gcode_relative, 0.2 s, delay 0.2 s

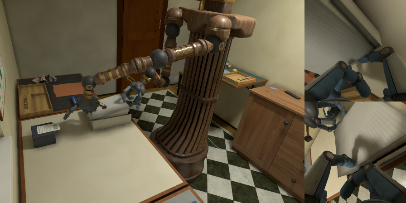R 641 67 879, 75 16 -64, -65 4 -75, 21, tips 0 -14 166, -26 0 114, 1 27 179, -140 0 161. L 899 60 832, -2 -31 -95, 7 95 -31, 32, tips 0 24 168, -26 0 113, 0 -28 179, -139 0 161. Base. Camera 1173 1208 1568, -49 -74 -47, -86 51 9

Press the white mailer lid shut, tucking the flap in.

T1 G91 G1 X-0.2 Y0.0 Z1.6 A0.3 B5.0 C0.1 S16.3
T2 G91 G1 X0.0 Y0.0 Z0.0 A0.0 B0.0 C0.0 S32.9
